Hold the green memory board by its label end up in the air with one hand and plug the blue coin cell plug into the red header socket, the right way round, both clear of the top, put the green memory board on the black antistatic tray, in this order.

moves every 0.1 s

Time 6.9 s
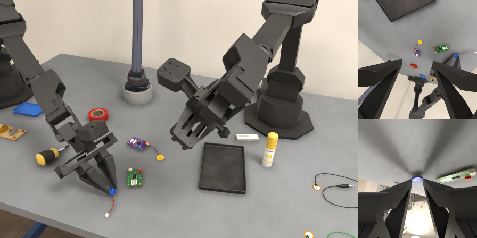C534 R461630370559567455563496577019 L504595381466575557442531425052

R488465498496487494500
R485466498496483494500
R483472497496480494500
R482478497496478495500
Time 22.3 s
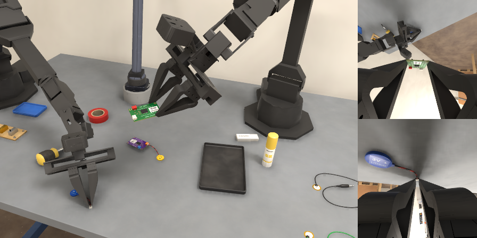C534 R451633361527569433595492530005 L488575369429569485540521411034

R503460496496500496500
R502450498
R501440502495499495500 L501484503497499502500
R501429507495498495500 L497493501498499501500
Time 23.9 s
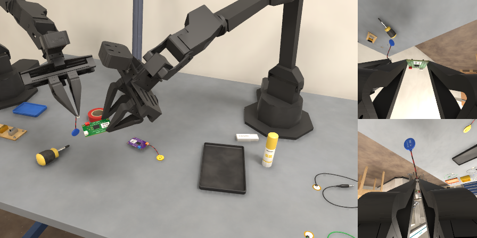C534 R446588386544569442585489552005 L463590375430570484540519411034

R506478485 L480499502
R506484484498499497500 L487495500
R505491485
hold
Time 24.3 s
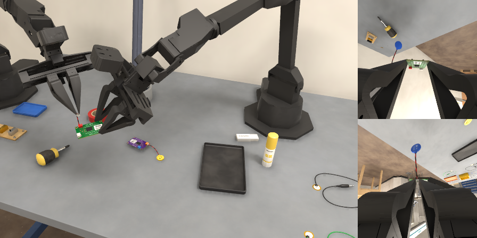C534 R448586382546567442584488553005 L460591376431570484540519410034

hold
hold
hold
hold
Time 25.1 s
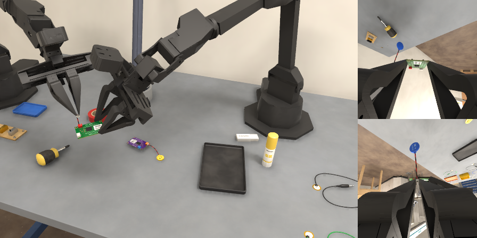C534 R448585381546567442584488553005 L459591376431570484540519410034

hold
hold
hold
hold
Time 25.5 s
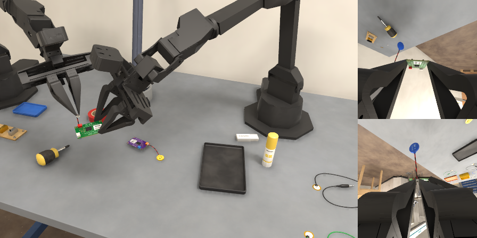C534 R448585381546567442584488553005 L459591376430570484540519410034

hold
R502494493 L497489499
R503496488500500499500 L498488499498500502500
R504497486 L499486499
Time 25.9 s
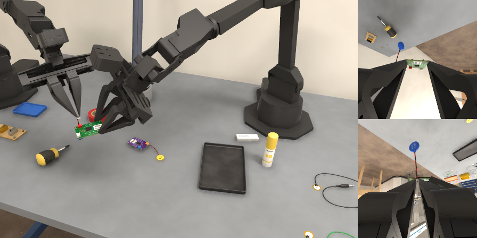C534 R448586380546568443584488553005 L459591376431570483540519410034

R503496487 L499484500
R502494491500500499500 L499484500498500503500
R502493494 L499483500
hold
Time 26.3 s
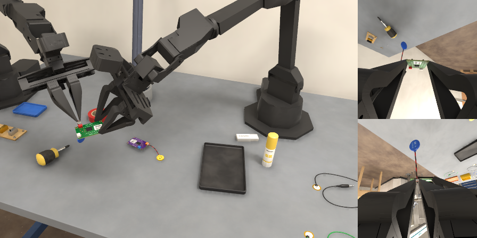C534 R449587378546568444584487553005 L459591376431570484540519410034

hold
hold
hold
hold
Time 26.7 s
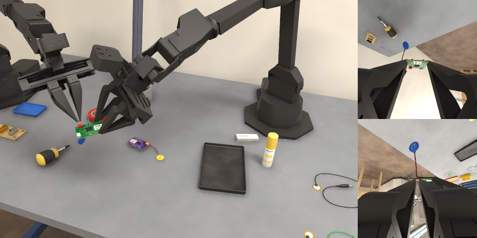C534 R449587378546569444584487553005 L459591376431570484540519411034

hold
hold
hold
hold
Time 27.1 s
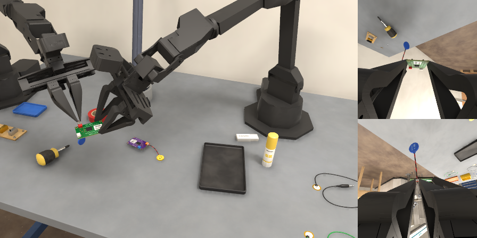C534 R449587378546569444584487553005 L459591376431570484540519411034

hold
hold
R501492496498500498500
R502493495497501498500
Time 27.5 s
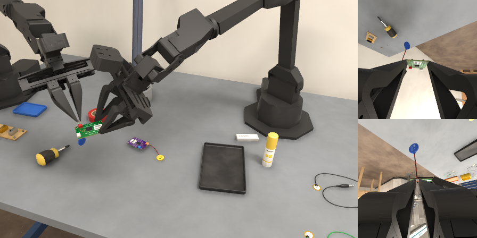C534 R449587378546569444584487553005 L459591376431570484540519411034

R502493493 L499483501
R502493493496501498500 L498483502498501503500
R502493494
hold
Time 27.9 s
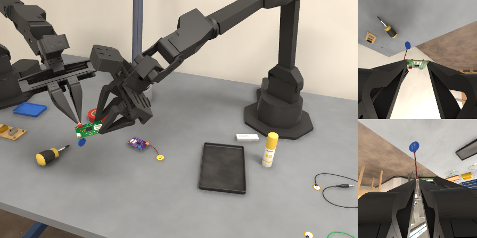C534 R449587377546567442584488553005 L460591376431570484541519411034

R500491496
R499490497
R498490497498501499500
hold
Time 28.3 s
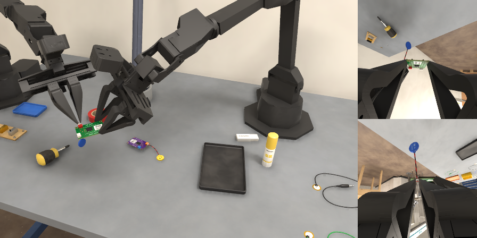C534 R449587377546567442584487553005 L460591376431570484541519411034

R497491497 L497483504
R497491496498501500500
R498492497500501501500 L497483505
R500492497502503502500
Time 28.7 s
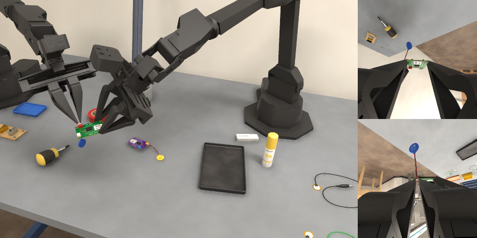C534 R449587377545568442585488552005 L459591376431570484540519411034

R502493496506505503500 L497483505
R504493495509508504500 L497483505498502503500
R504493495511509505500 L496483506
R504492496511509505500 L495483507
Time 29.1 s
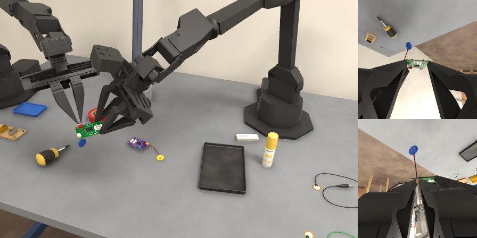C534 R450588376537576447589487544005 L460591376431570483541519411034

R504492497508506504500
R503492497
hold
hold
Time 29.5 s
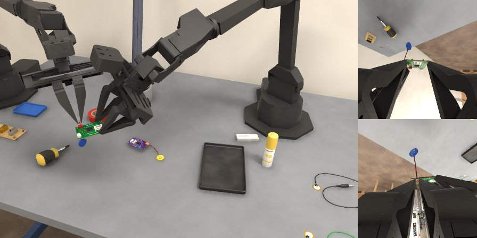C534 R450588376532581451591488540005 L460591376431570483541519411034

R502492497499501498500
hold
hold
hold
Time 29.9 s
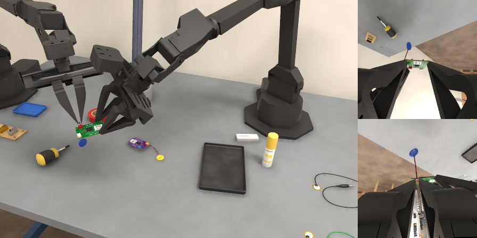C534 R450588376532581451591488539005 L460591376431570483541519411034

hold
R501492496 L494482509
R501491495497500498500 L494482510
R500487496494501496500
R499482497490501494500 L494482509
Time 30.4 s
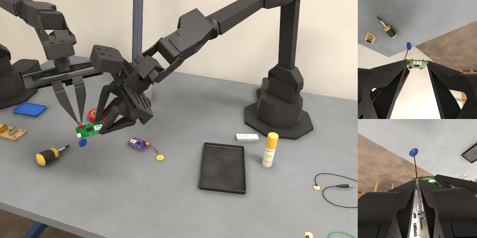C534 R451588376532581451591488539005 L460591375431570483541519411034

R497477499487501493500
R495469501485501492500
R494469502482502491500
R493470502478503489500
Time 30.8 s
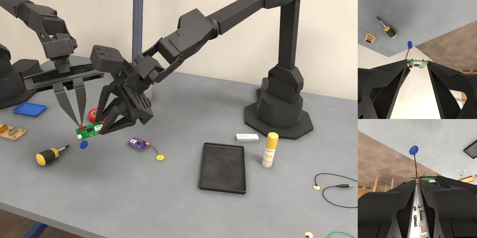C534 R450588376534574442592487538005 L460591375431570483541519411034

R493471502476503488500
R493473502475502489500
R493475501475501490500
R493479501476500491500
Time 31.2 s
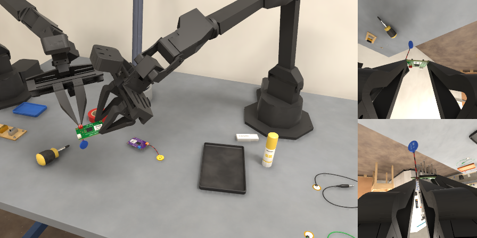C534 R449589376537557427592486536005 L460591376431570484541519411034

R492490500478500494500
R491501498479501497500
R490504497479502498500
R490502496479503498500
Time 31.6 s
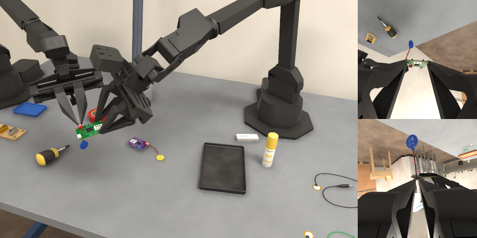C534 R448590377539538416592486536005 L460591376431570484540519411034

R491489493485502498500 L493482511498503504500
R492476491493500499500 L492481514499504504500
R493472491 L491481515
hold
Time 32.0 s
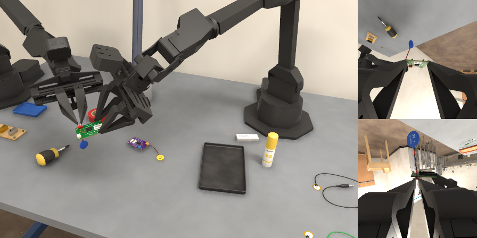C534 R447590377539531413592490538005 L460591376431570484540519410034

hold
hold
hold
R494487494497502497500 L493482512498503503500
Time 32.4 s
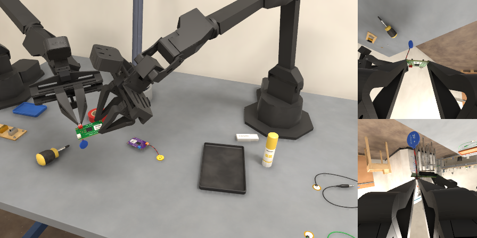C534 R447589377540532414592490538005 L460591376431570484540519410034

R495496495497502499500 L495482510
R494486493498502498500 L493481514499504504500
R494475491500502499500 L490480519499505504500
R494472491 L490480521
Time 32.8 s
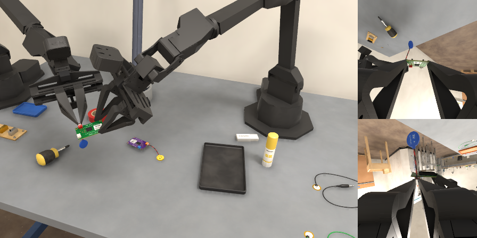C534 R447589376539532414592490538005 L460591376430570484540519410034

R493471491
R492471491498502495500 L489480521
hold
hold
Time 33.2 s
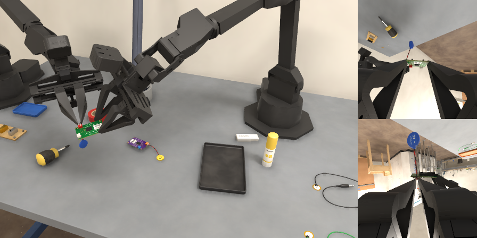C534 R448589376539535415592490538005 L459591376430570484540520410034

R495478496497501497500 L495482509498502503500
R498483499498500497500 L500483499497500503500
R499485501 L501484496
L502484495497499502500
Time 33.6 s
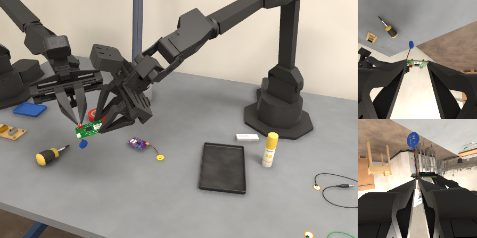C534 R448589376539535415592489538005 L459591376430570484540519410034

R499485501498500498500 L501484497
R499486500 L500484499497499503500
L500484499497500503500
hold
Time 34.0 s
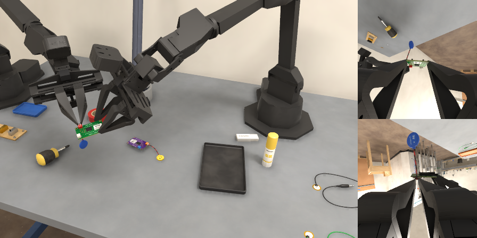C534 R448589376539535415592489538005 L459591376431570484540519410034

hold
R499485500498500498510
R499485500498500498507
hold
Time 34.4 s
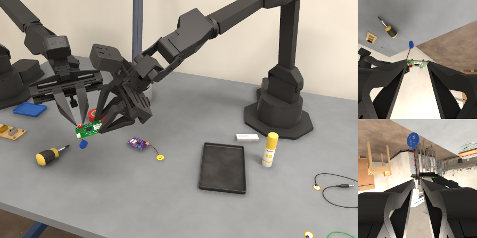C534 R448589376539535415592489538012 L459591376431570484540519410034

hold
R499484500
R498479503500500497500
R498474505501499496500
R498471505
hold
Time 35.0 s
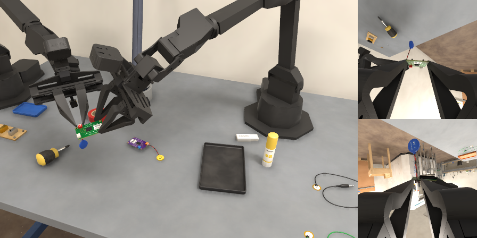C534 R448590377539539417592489538012 L459591376431570484540519410034

R498468502
hold
hold
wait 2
R499472501497500496495
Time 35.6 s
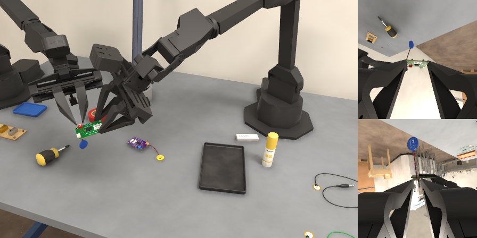C534 R447589378540539417592488538012 L459591376431570484540519410034

hold
hold
hold
R499471499496499495500 L500483500
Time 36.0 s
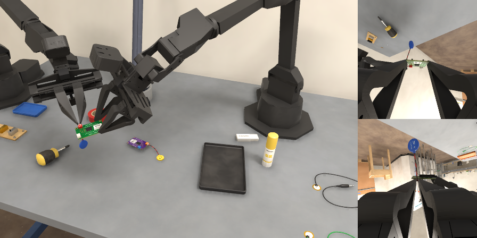C534 R447590378539540417592488538004 L459591376431570484540519410034

R499474497497497495500 L499483501
R498475495 L498482503498501503500
R497476495 L497482505
R497476496 L496482506
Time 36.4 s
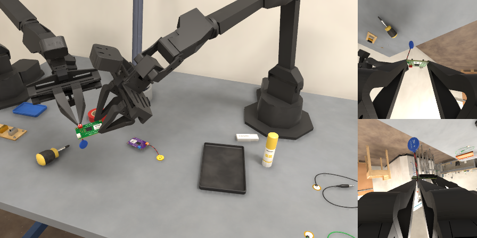C534 R447590377542540418591487540004 L459591376431570484540519410034

L496482507
R497476497 L495482508498502503500
hold
hold
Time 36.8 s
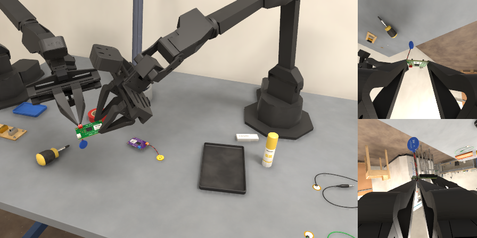C534 R447590377542540418590486540004 L459591376431570484540519410034

hold
hold
R497477497497500496512
hold
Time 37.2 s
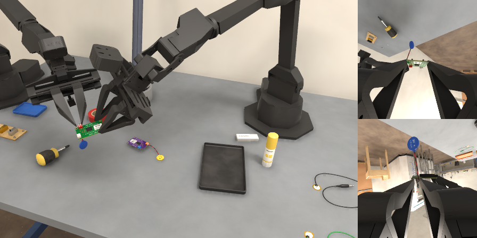C534 R447590376542539418590486540014 L459591376431570484540519410034

hold
R498477498
R497475501497500497514
R496473507
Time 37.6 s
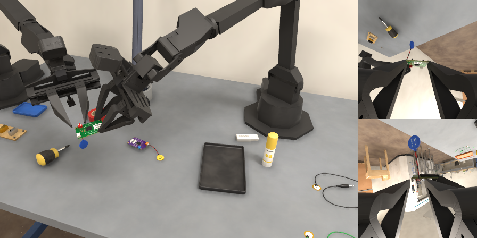C534 R447590376543540419590486541025 L459591377431570484540519410034

R494469513
R490466520
R485460524 L501480501498499504500
R477456525 L506477498497496504500
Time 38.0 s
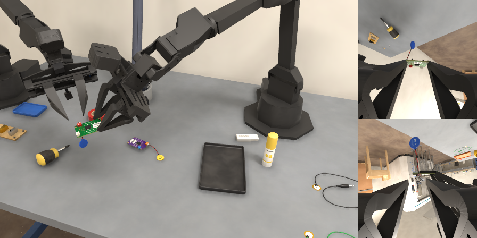C534 R445587380543540419590486541030 L459591378431570485539519410034

R471454523 L512477497496491504500
R468454519 L517478498496486503500
R470457514 L520479500495482503500
R475462510497500496500 L522483502495479502500
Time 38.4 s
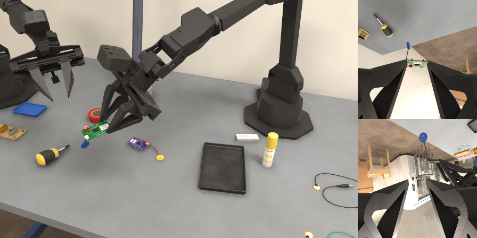C534 R437579386543539419590487541030 L463592376435571474553519418034

R482468507 L524486502494477501500
L526487502494476500500
L526487502494476500500
L527487502493476500500
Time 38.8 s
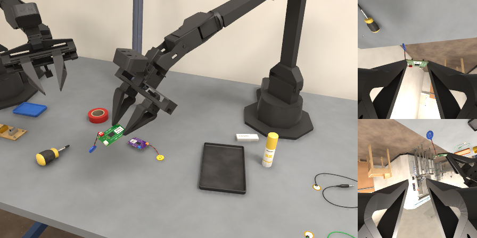C534 R434576387543539418590486541030 L470594376445573458573516433034

R496481502 L527487502493476500500
L528487502493476500500
R496481502 L528489502494476499500
L528493502494476498500
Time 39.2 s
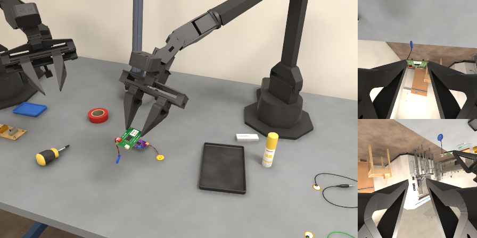C534 R434577387543539419590486541030 L480597377464572441590511459034

L528499503495476497500
L528504503496476496500
L527506503496475496500
L526506503496475497500
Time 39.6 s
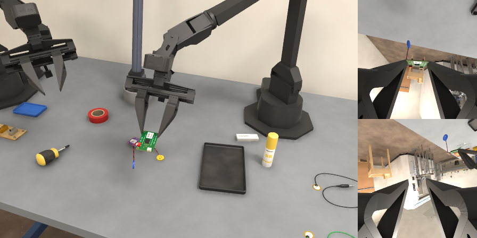C534 R434577387543539419590486541030 L488599377484571432599507485034

L524505503496475497500
L523502503496475498500
L523501503497475498500
L522501504497475499500
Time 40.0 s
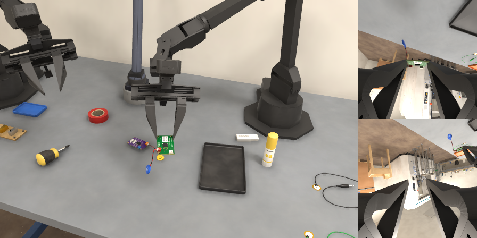C534 R434577387543539419590486541030 L495601378504570428599504509034

L522501505497475499500
L523502505497475499500
L523503505498475498500
L525503503498474498500
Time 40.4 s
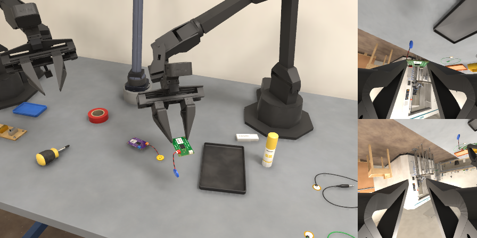C534 R434577387543539419590486541030 L504603380527568432592502539034

L525504503498474498500
L526504503497474498500
L525504504497474498500
L525504505497474498500
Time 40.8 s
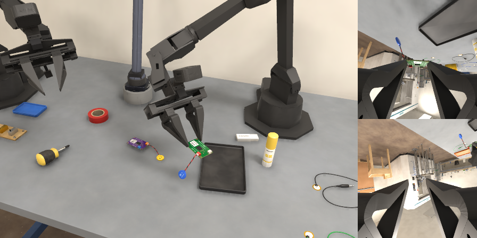C534 R434577387543539419590486541030 L512606382545566439580501560034

L524504505498474498500
L524503505498474499500
L523506504498474499500
L521510503497474498500
